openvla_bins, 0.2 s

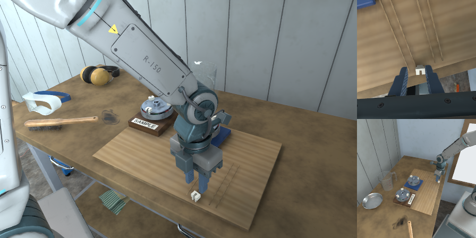R 42 149 574, 7 81 58, 70 37 -61, 31. Camera 1371, -6 -82 -57

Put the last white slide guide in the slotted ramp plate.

126 135 124 127 125 127 73
